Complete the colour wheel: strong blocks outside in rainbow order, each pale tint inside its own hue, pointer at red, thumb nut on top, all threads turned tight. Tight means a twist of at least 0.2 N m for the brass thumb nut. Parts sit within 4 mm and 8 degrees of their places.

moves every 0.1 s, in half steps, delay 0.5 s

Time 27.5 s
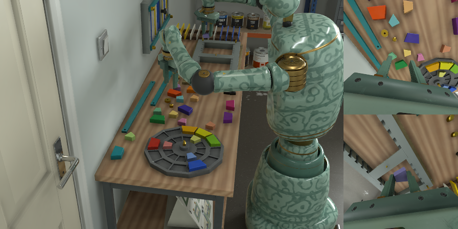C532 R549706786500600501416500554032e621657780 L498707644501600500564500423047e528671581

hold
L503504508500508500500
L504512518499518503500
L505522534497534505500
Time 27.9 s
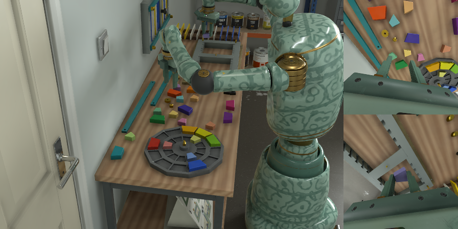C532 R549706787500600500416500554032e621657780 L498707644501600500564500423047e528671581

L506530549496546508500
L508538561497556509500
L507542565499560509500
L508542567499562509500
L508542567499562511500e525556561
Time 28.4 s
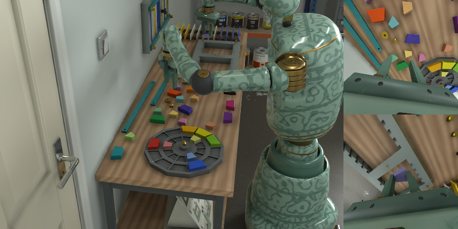C532 R549706787500600500416500554032e621657780 L498709647499600500556500417047e528674585

L508542569502562512500e530554557
L507542570504562511500
L507540565504558511500
L507536559503552509500
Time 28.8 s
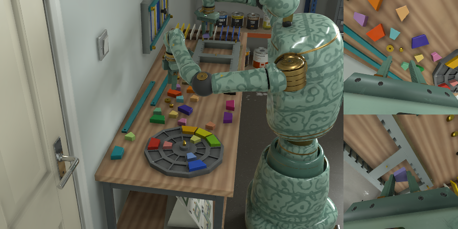C532 R549706787500600500416500554032e621657780 L499717660494600499517500401047e531683598

L504524543503540508500
L503514527504524505500
L502506512503512503500
hold
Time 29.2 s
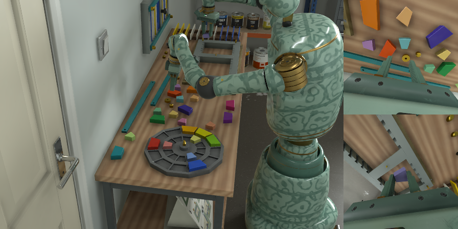C532 R549706787500600500416500554032e621657780 L501727675488599504470500404047e537692610

hold
hold
hold
L499506498
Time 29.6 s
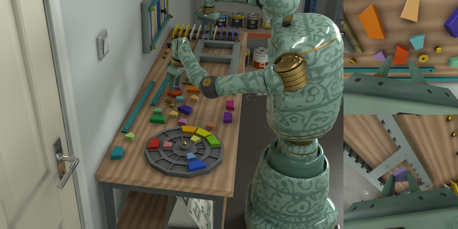C532 R549706787500600500416500554032e621657780 L502732683485599509447500415047e540694614

L499516496499498498500
L499524496
L499526498
L501522497
L501516497
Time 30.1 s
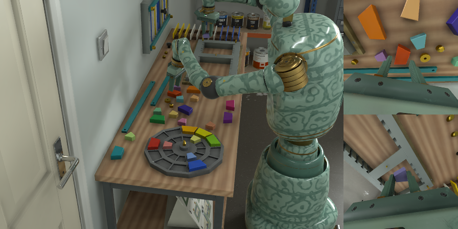C532 R549706787500600500416500554032e621657780 L502733683485598509447500415047e540695614

hold
L500502500500500500477
hold
L502498499
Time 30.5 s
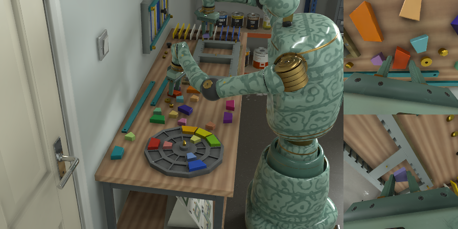C532 R549706787500600500416500554032e621657780 L502738683486599509447500415047e541697614

hold
hold
hold
L500496500
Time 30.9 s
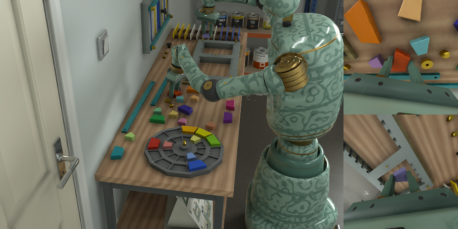C532 R549706787500600500416500554032e621657780 L501739683486599509447500415036e541697614

L500482500
L501466496501498502500
L499448477500490500500
L496440457500482500500
L488454428499470498500
L486474403499458498500
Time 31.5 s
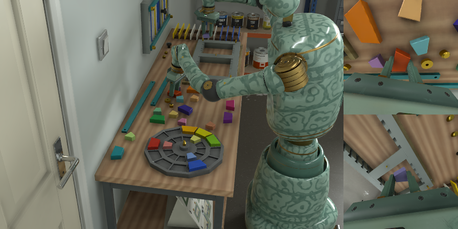C532 R549706787500600500416500554032e621657780 L501738683486599509447500415036e541697614

L484488389499452498500
L484496385497450499500
L484500385497450499500
L484500383499450498500
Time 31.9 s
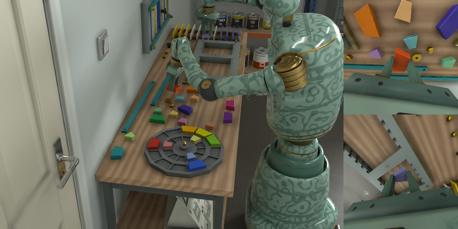C532 R549706787500600500416500554032e621657780 L500727674484598507459500409036e537694606

L484500383499450498500
L484500383497450499500e507488413
L484500383497450499500e512490418
L484504383499450498500
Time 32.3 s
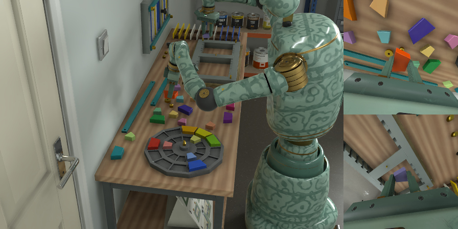C532 R549706787500600500416500554032e621657780 L497726650482598501494500400036e533694586

L484506385500448500500
L485508387498450501500
L487508393497454499500
L488508403499458498500
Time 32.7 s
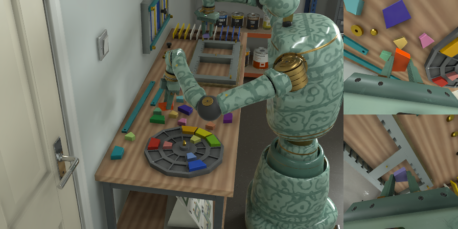C532 R549706787500600500416500554032e621657780 L493726625483598494531500405036e535692566

L491506429500470500500
L494504458500482500500
L497502480498490501500
L500500494
